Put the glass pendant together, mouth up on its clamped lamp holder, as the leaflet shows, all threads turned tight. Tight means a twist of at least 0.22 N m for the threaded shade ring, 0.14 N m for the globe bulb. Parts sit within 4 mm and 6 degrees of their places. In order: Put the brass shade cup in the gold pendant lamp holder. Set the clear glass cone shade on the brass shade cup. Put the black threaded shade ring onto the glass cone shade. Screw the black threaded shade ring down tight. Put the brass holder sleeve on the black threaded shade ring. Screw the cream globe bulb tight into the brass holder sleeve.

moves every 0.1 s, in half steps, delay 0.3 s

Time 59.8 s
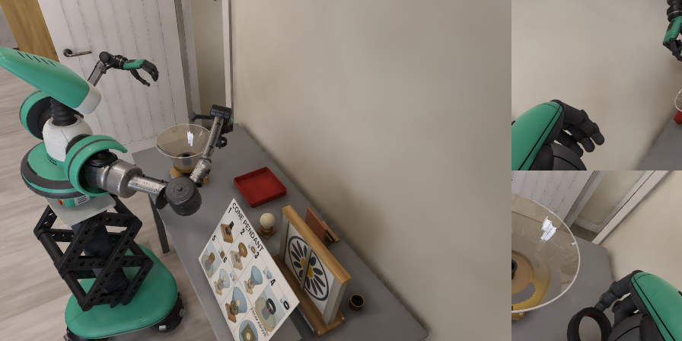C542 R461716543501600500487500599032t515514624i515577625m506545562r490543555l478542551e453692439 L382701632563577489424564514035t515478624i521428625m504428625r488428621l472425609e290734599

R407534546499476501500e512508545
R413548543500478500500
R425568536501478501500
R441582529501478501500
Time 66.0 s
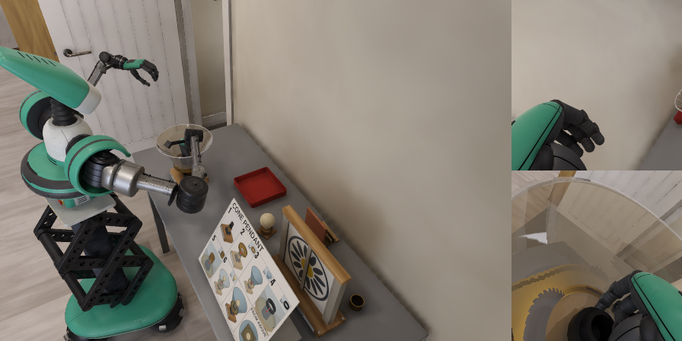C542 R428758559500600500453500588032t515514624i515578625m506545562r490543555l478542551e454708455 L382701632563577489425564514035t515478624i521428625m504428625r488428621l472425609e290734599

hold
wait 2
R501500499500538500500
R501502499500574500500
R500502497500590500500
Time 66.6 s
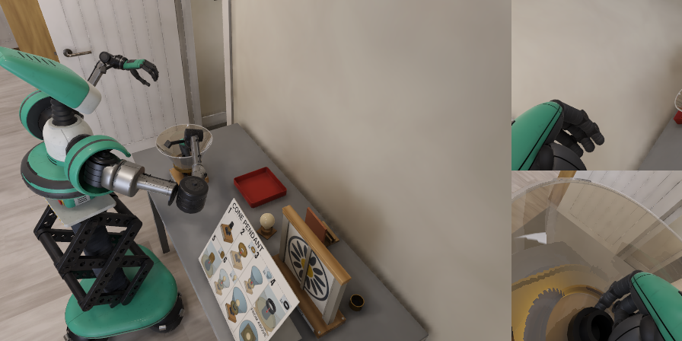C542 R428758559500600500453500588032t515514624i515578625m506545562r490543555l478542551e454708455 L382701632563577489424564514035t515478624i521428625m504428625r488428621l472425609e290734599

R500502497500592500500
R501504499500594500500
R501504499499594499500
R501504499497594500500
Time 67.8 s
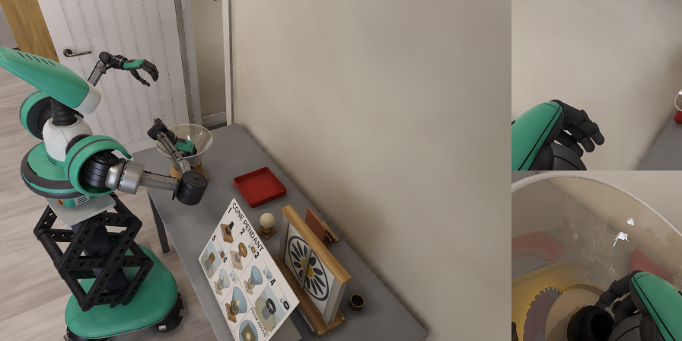C542 R428758559500600501592500538035t515513624i515580625m506545562r490543555l478542551e450720475 L382701633563577489424564514035t515478624i521428625m504428625r488428621l472425609e290734599

R499498499500398500500m500498507r500498506l500499503
R497498500501396501500m500499507r500499504l501499505
R499498501501396501500m500500505r500499506l501499504
R499496501501398501500m500501504r500499505l500500503
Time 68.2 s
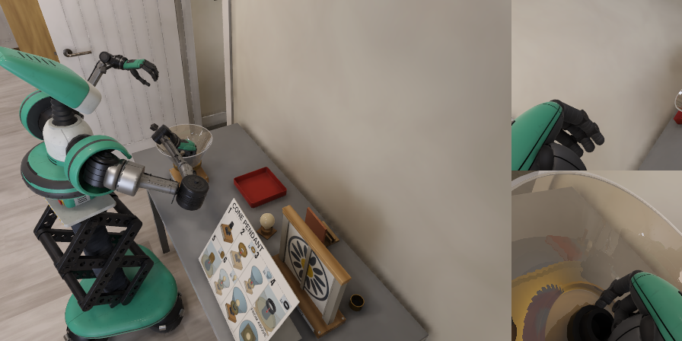C542 R428758559500600500559500580043t515507624i515586625m506544567r490542557l478540553e453713460 L382701632563577489425564514035t515478624i521428625m504428625r488428621l472425609e290734599

R500496500501400501500r500499503l500500502
R500496500503400503500r500500502l500500502
R499496501503402503500
R499496501503400503500r500500501e505504549
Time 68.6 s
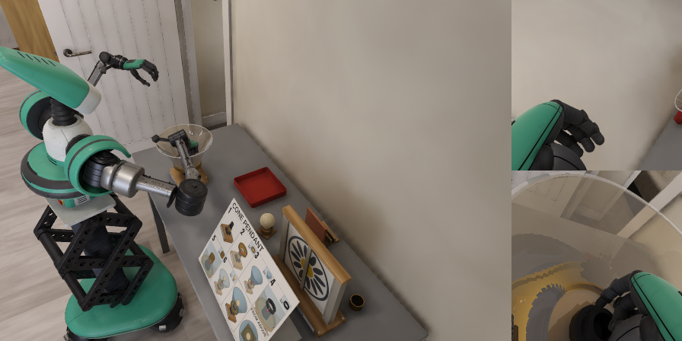C542 R428759558501600499481502598045t515506624i515587625m506544574r490540565l478540558e454708453 L382701632563577489424564514035t515478624i521428625m504428625r488428621l472425609e290734599

R499496501501398501500
R499498501501398501500
R499498501501398501500
R499500499500396500500e488500592
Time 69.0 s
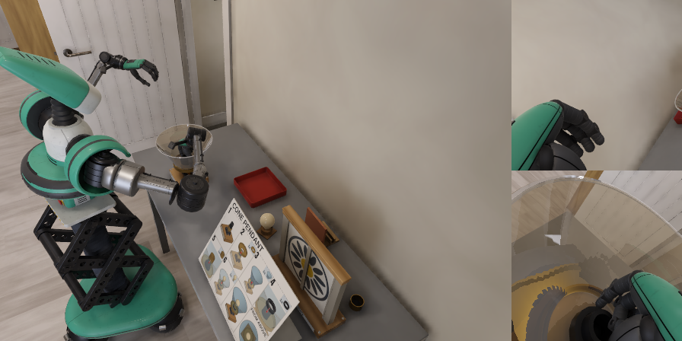C542 R428758558500600500427501568045t515506624i515587625m506544574r490540566l478540559e455709462 L382701632563577489424564514035t515478624i521428625m504428625r488428621l472425609e290734599

R499500499501396499500t500501500i499499500
R499500499501398499500i500499500
R499500499500400500500t500506500i500494500m500500499r500500499e477486584
R500500500499428499500t500503500i500497500m500500501r500500501
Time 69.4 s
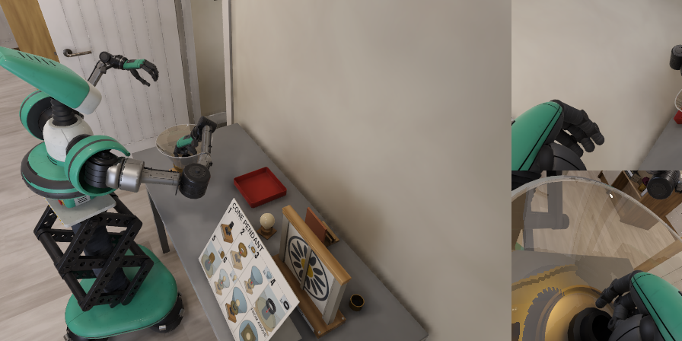C542 R428758558500600500400500501045t515506624i515587625m506544574r490540566l478540559e452710481 L382701632563577489424564514035t515478624i521428625m504428625r488428621l472425609e290734599

R500500500500466497500t500507500i500493500m500500501r500500501
R501500499500492497500t500499500
R501498499499506499500i500495500
R500500500499538499500i500495500r500500499
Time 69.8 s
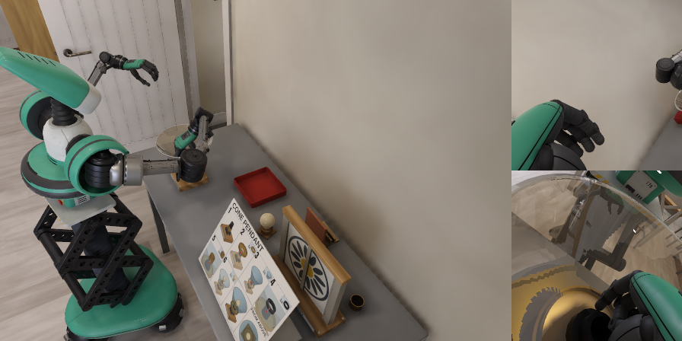C542 R427758558499600500417499445039t515509624i515583625m506544574r490540566l478540559e449708493 L382701633563577489424564514035t515478624i521428625m504428625r488428621l472425609e290734599

R500500500500574500500t500503500i500497500
R500500500500596500500t501510500i501491499m500500498r500500498l501500499e523510419
R503498500500602500500t501517498i501485497m500500497r500500497l501500497
R503498500500604500500t502517498i502483496m500500497r500500497
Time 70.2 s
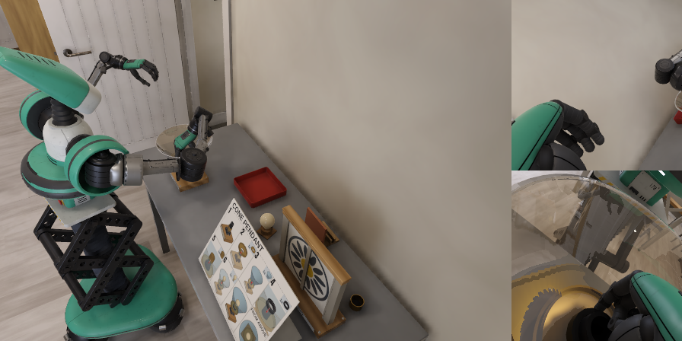C542 R427758558500600500409500459037t515509624i515577626m506544575r490540566l478540559e451709487 L382701633563577489425564514035t515478624i521428625m504428625r488428621l472425609e290734599

R501498501501604501500t502518498i502480496m500500497r500500497l501500498e512496405
R500498500501604501500m500500497r500500497l500500498
R501498499500604500500i502481496m500500497r500500497l500500498
R501500499500602500500m500500497r500500497l500500498
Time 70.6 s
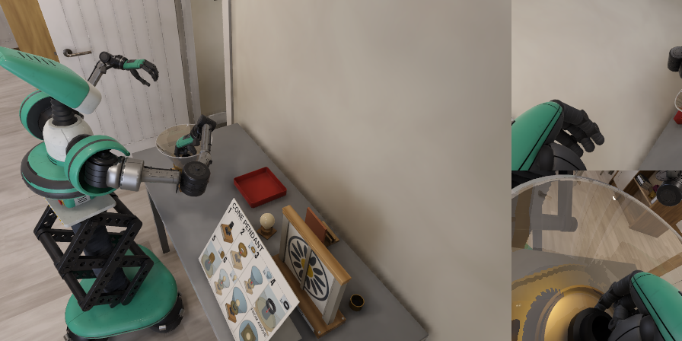C542 R428758559501600500408501539033t515512624i515577625m506544571r490540563l479540556e454710469 L382701633563577489425564514035t515478624i521428625m504428625r488428621l472425609e290734599

R501500499501600501500
R501500496501598501500m500500497r500501497l500501498e494504460
R501500496500598500500
R501502496499600499500t503516498m500500497l500501498
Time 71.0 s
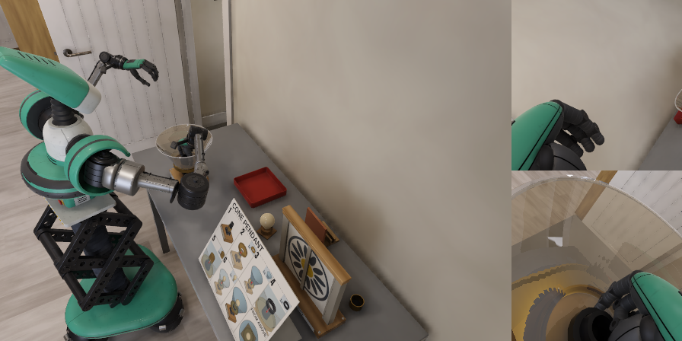C542 R428758559500600499450501587033t514513624i516577625m506544568r490540559l479540554e454707455 L382701633563577489425564514035t515478624i521428625m504428625r488428621l472425609e290734599

R503502497499602499500
R501502496500604500500m500501498r499501499l500501499
R501502496500604500500t501514498i501481497
R500502497499604499500t500507499i500491499r500501500
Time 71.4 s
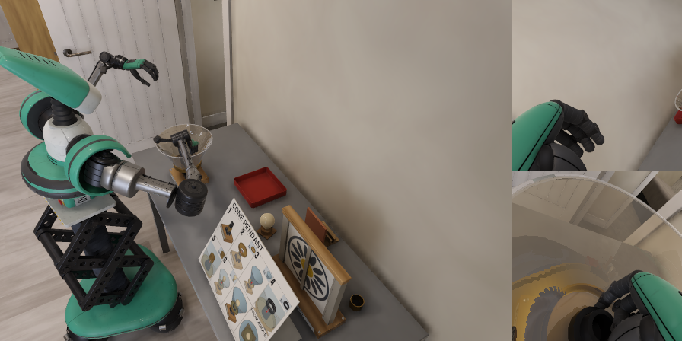C542 R428758559500600500518500598032t515514624i516578625m506544564r490541557l478541552e453711455 L382701633563577489424564514035t515478624i521428625m504428625r488428621l472425609e290734599

R500502497497604497500t499500500i500501500m500499501r501499501l500499500
R499502496497578497500t499499500
R500502497499538499500t499499500i500502500
Rt500498500i500501500
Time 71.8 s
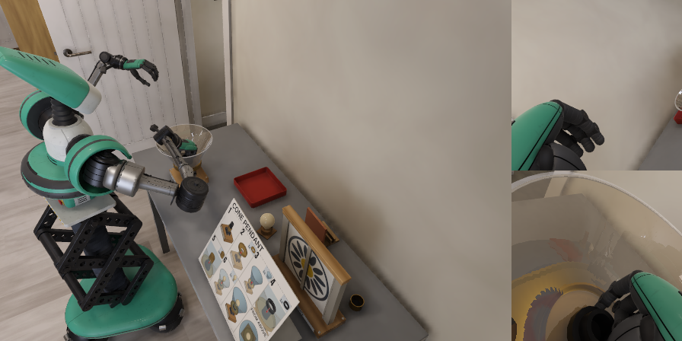C542 R428758559499600501580500560034t516513624i516578625m506545563r490542557l478542551e451720471 L382701633563577489424564514035t515478624i521428625m504428625r488428621l472425609e290734599

Rt500497500i500502500
Rt500494500i500507500m500500504r499500503l501499503
Rt500495500m500500506r499499504
Rt500497500i499504500m500499507l501499506
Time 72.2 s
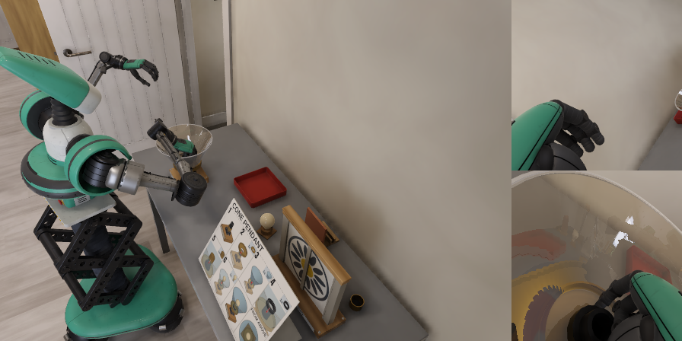C542 R428759559500600501593500537037t515511624i516581625m506544564r491541557l478541551e449722475 L382701632563577489424564514035t515478624i521428625m504428625r488428621l472425609e290734599

R500498500500472500500m500500506r500500505
R500498500500432500500e521468436
R499498499500404500500r500501503l500500502
R499498499501398501500m500500501r500500502l500500502
